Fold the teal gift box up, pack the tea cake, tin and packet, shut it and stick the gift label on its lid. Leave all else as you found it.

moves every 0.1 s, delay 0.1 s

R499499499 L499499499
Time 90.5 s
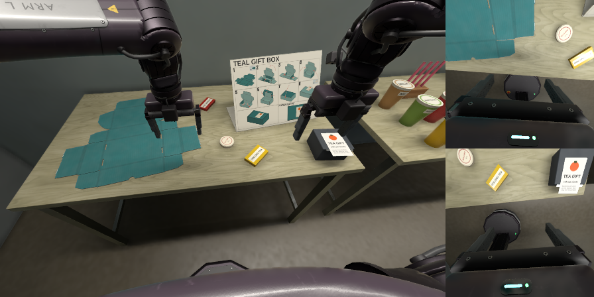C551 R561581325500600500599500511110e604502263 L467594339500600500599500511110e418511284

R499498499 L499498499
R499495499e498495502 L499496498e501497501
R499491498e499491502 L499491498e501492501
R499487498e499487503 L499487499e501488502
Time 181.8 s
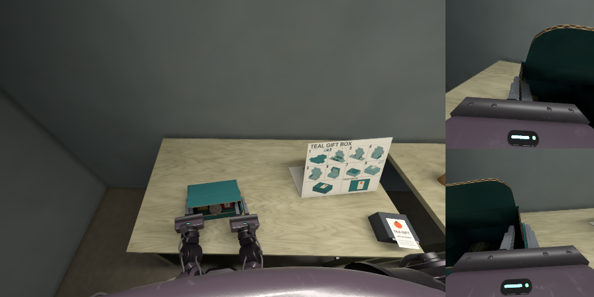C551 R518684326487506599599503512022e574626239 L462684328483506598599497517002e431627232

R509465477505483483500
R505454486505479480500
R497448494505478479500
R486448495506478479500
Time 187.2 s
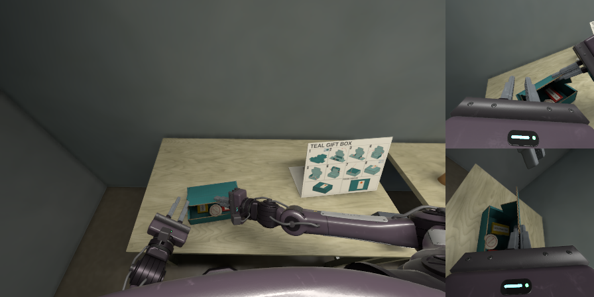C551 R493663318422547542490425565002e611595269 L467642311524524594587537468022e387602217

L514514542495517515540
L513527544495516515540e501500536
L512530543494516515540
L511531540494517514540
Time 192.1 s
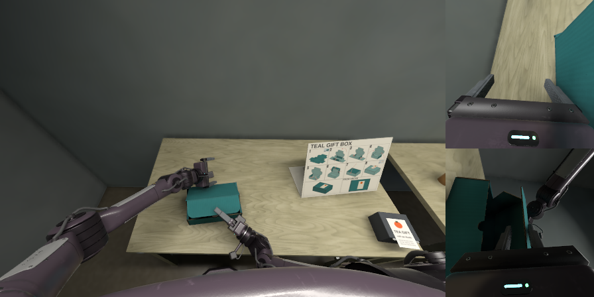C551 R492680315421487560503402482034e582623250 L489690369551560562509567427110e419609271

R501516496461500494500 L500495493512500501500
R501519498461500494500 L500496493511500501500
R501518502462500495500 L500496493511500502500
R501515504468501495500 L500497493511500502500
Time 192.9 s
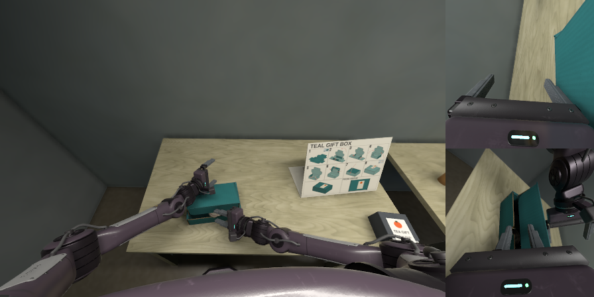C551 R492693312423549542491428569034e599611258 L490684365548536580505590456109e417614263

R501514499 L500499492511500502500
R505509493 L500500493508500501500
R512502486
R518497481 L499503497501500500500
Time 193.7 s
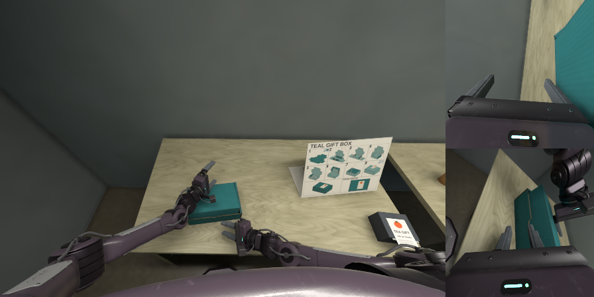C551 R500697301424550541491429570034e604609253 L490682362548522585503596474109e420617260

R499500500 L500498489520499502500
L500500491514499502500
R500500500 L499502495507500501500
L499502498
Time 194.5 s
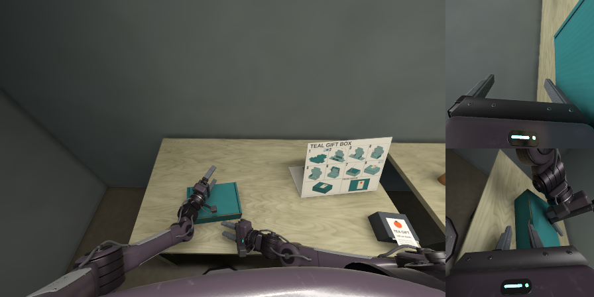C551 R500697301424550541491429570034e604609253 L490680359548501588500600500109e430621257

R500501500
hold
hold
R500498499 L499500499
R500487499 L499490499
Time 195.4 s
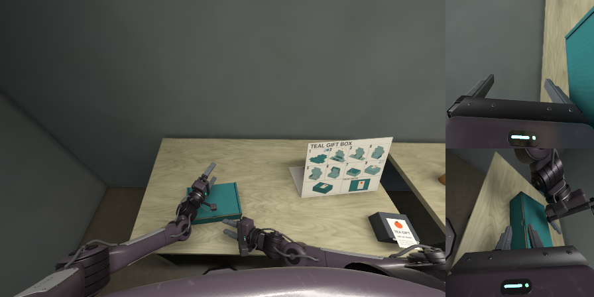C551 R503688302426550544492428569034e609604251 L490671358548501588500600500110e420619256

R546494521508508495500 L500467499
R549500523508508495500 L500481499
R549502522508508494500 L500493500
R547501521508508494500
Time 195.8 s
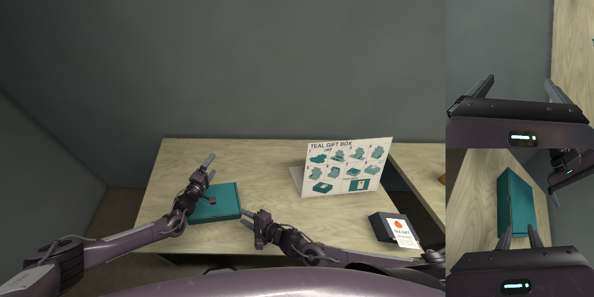C551 R522684311436551558493421561034e616596249 L490657358547500588500600500110e410613258

R545501519507508495500
R543501519508509495500
R542501518508509494500e502496500
R540500517507508494500
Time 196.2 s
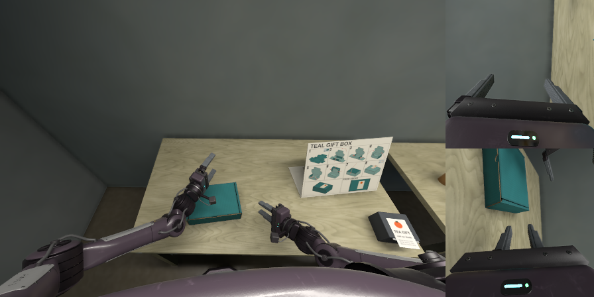C551 R542684320448548571494415553034e619592247 L490657358548500588500600500110e410613258

R537499517507508494500
R534500514508509494500
R531500513508508494500
R528500511508508494500
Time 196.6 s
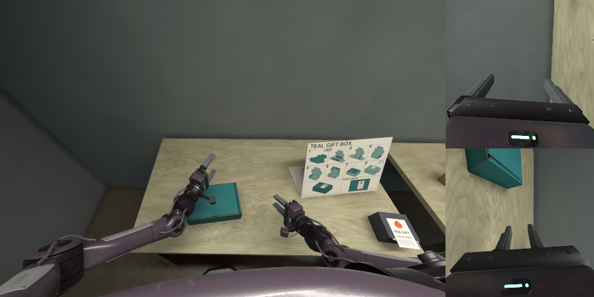C551 R560685328462543582492410544034e619592247 L490657358548500588500600500110e410613258

R524499510507508495500
R513499505504505497500
R504499501
hold
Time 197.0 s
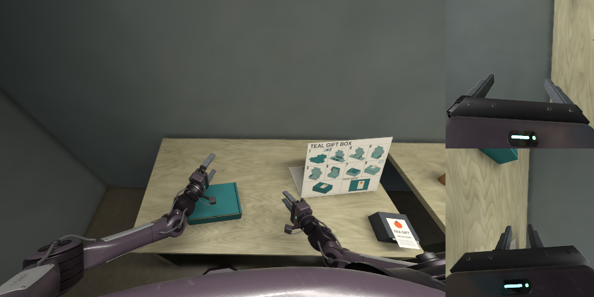C551 R570685332473538589490407536034e617595246 L490657358548500588500600500110e410613258

R499499499
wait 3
R498499499
hold
hold
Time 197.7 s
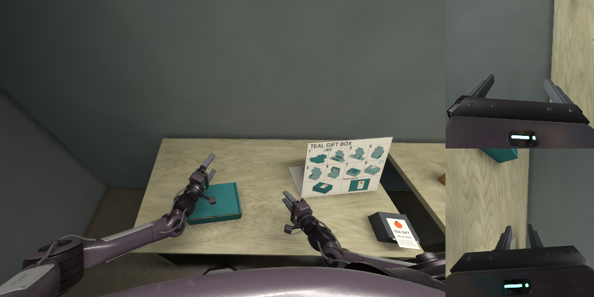C551 R570685332474538589489407536034e617595245 L490657358548500588500600500110e410613258

hold
B499497496
B497490485
B494480469
B490470454
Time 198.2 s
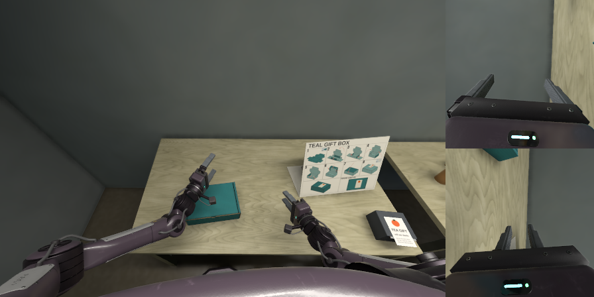C551 R570685332474538589489407536034e619595245 L491657358548500588500600500110e412613257

B487461443
B485457435
B484456432
B484457434
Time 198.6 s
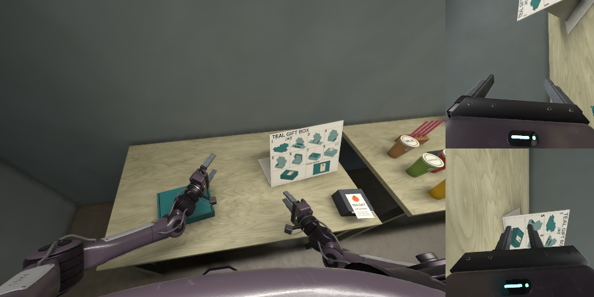C551 R570685332474538589489407536034e618594245 L491657357548500588500600500110e410613257

B486461441
B489468451
B492476463
B495486478
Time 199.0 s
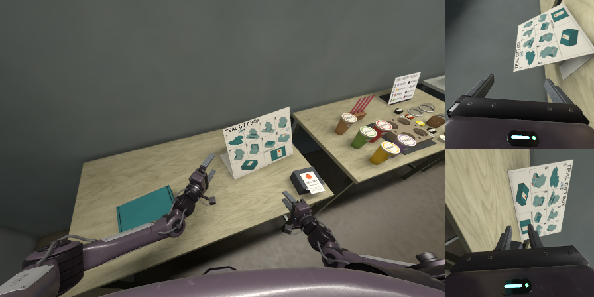C551 R568685332473538589490407536034e616595246 L489657358548500588500600500110e408613258

hold
R497498500
hold
hold
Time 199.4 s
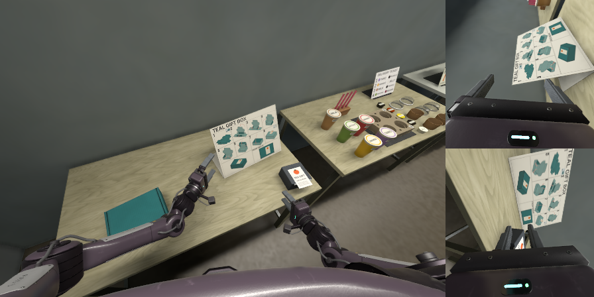C551 R568685332473538589489407536034e616595246 L489657358547500588500600500110e409613258

hold
hold
hold
hold
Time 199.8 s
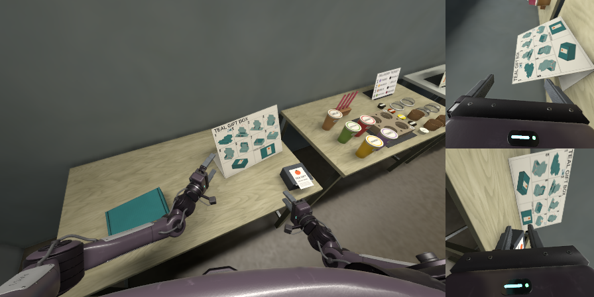C551 R570685332474538589490407536034e617595245 L490657358548500588500600500110e410613258

hold
R517503508 L487505498493492493460
R537507517500499500500 L478510497485484487460
R545508520 L476511496483481485460
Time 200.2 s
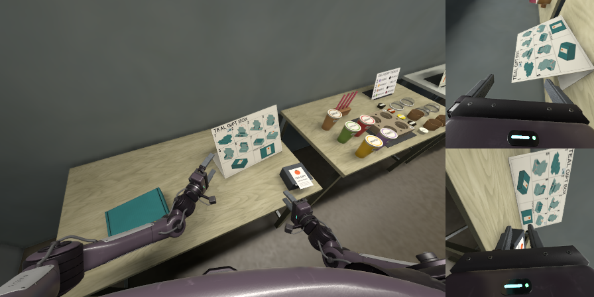C551 R573686333474538589489407536034e618594246 L488658358543502590504600496110e410614256

R543508519500499500500 L476511497483481484500
R539507518 L475512497483481484460
R535506517 L474513496483480485460
R530506515500499499500 L474513495483480485460
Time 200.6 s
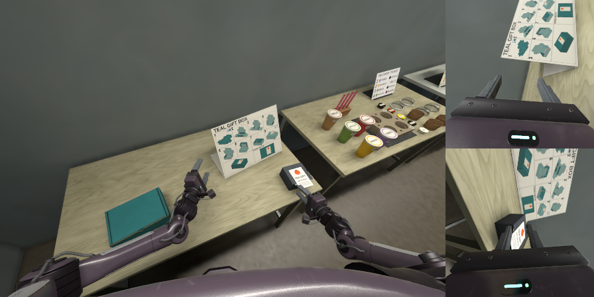C551 R591689343472537588489407536034e616595248 L477664357519520596532591475070e410617249

R527505513 L476512494483481485460
R522504509500499500500 L478512494483482485460
R516502507 L479512494482481484463e504503495
R508500504 L479512494482481484500e505503496
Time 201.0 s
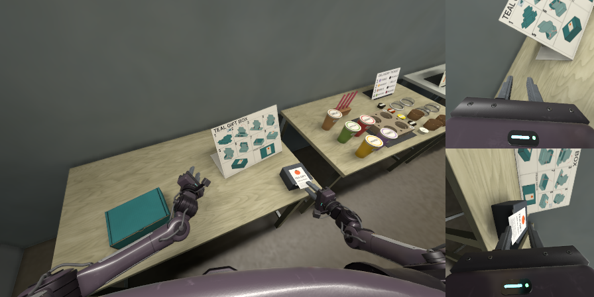C551 R604692349471537588488407536034e613599251 L467670355498543590560573466023e412620244

R502499501 L480512493483481485500
L481511492483481485500
L483510492483481485500
L484509493483481485500
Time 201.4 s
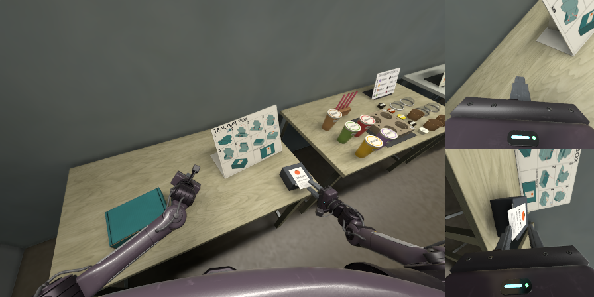C551 R606693350471537588488407536034e612600252 L459675352487567573584546472000e415622240

L486509493482481485500
L487509493482481484500
L488508493483481484500
L489507492483481485500
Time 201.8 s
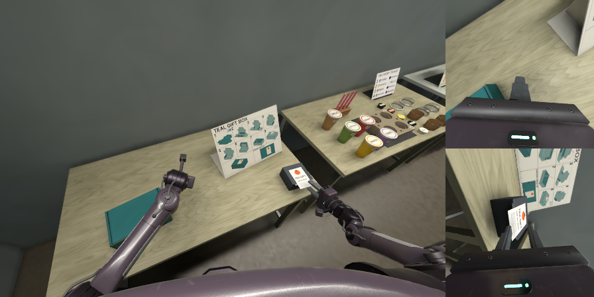C551 R606693350471538588488407536034e612600252 L453680350488587548598519490000e428626238

L491505493484483486500
L495502496490490491500
L498500498
L498500498500499500500
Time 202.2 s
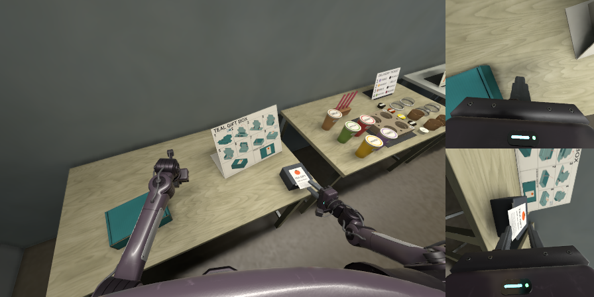C551 R606693350471538588488407536034e612600252 L449682347498597526599500511000e442627242

hold
L499499499
hold
hold
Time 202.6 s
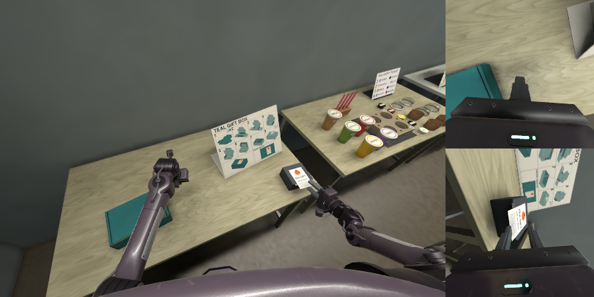C551 R606693350471538588488407536034e612600252 L449682347497597526599500512000e442627242

R500499499
hold
hold
hold
R501497485500501500500
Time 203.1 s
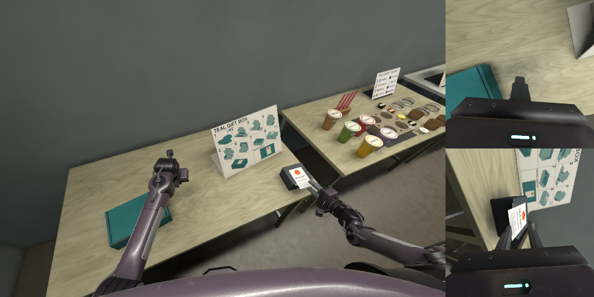C551 R606693350471537588488407536034e612600252 L449682347497597526599500512000e442627242

R503496474500502500500
R503496480
hold
hold
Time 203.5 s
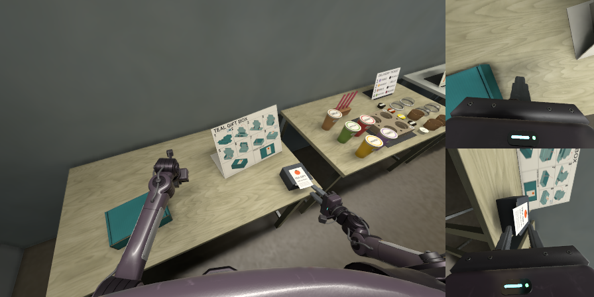C551 R608692343472538588489407536034e615597248 L449682347497597526599500512000e442627242

hold
hold
hold
R499499498
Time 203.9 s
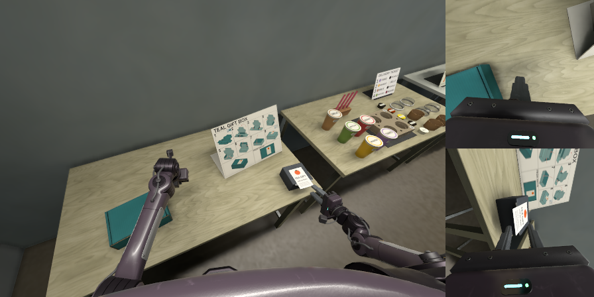C551 R608692343472538588489407536034e615597248 L449682347497597526599500512000e442627242

R499499497
hold
hold
hold
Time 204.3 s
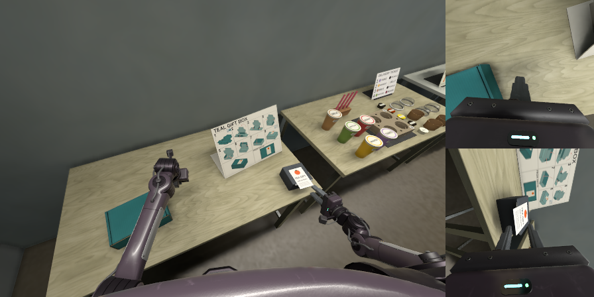C551 R608692343472538588489407536034e615597248 L449682347497597526599500512000e442627242

R496503509500501500500
R493506517
R492506519
R494506516
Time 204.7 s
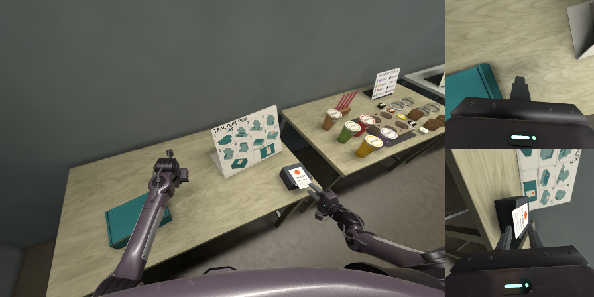C551 R606694348473537589489407536034e613600250 L449682347497597526599500512000e442627242

R496505511
R497501507500500499466
R498497503
R499495499
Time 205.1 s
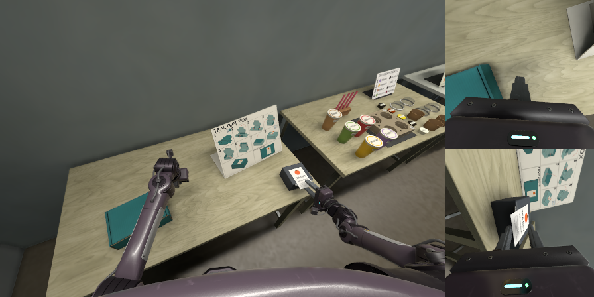C551 R604696353473538589489407536034e609603253 L449682347497597526599500512000e442627242

R499496498
hold
hold
hold
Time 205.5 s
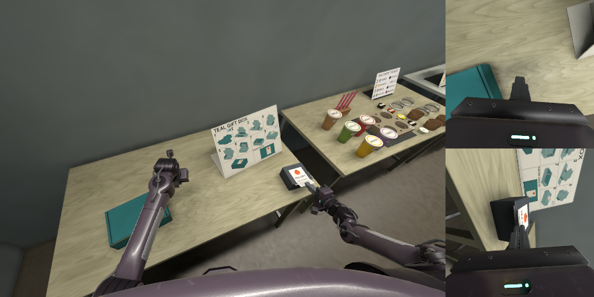C551 R604695352473538588489408536000e610602253 L449682347497597526599500512000e442627242

R499498500
hold
hold
R499491500
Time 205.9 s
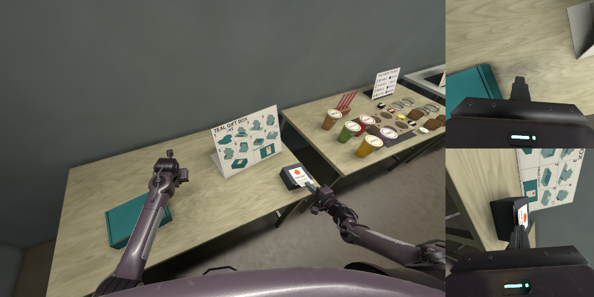C551 R604695352473538588489408536000e610602253 L449682347497597526599500512000e442627242

R499481499501500500500
R501466494502499501500
R501455489503497501500
R495453488503496501500
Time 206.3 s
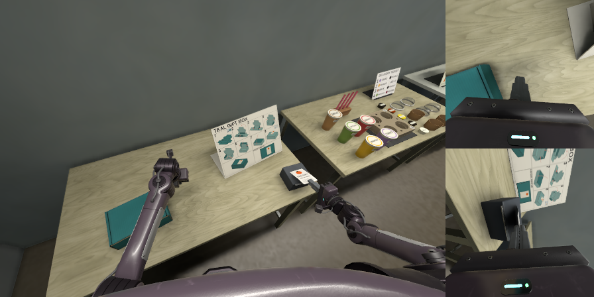C551 R605684351472536589489407535000e616595251 L449682347497597526599500512000e442627242

R486460489503496502500e517467499
R471479488504496502500
R458498486504497501500
R453508484504497501500
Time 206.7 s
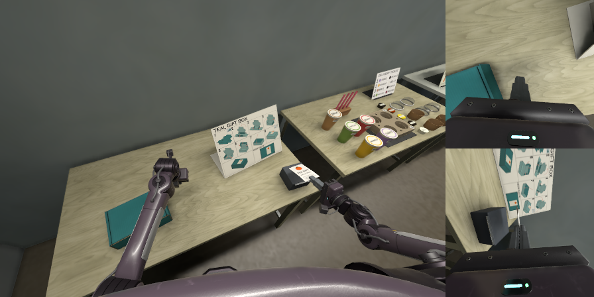C551 R596671346466531589489405529000e623582249 L449682347497597526599500512000e442627242

R454509484504496502500
R456509484504496502500
R458509485504496502500
R459509486503496501500
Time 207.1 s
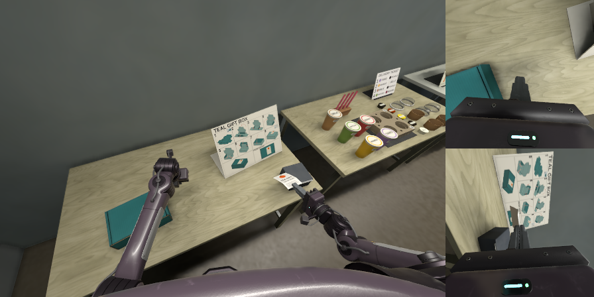C551 R576676340461525588490403524000e620590248 L449682347497597526599500512000e442627242

R461508487503497501500
R463507487503497501500
R466507487503496501500
R468506488503496502500 L500499499
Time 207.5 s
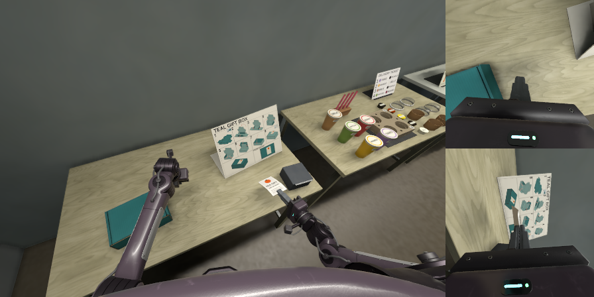C551 R560679334456521587491402519000e615598246 L449682347497597526599500512000e442627242

R471505490504496502500
R473505491504497501500
R477504492503497501500
R486502494
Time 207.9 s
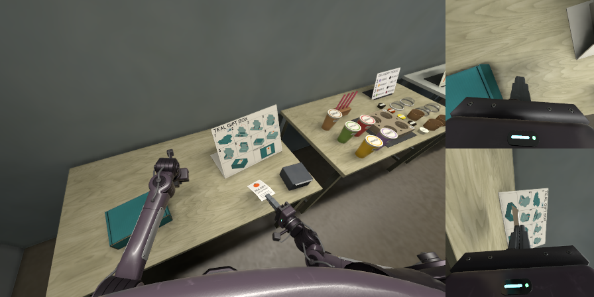C551 R548682330451515586492401513000e609605245 L450682347497597526599500512000e442627243

hold
hold
hold
hold
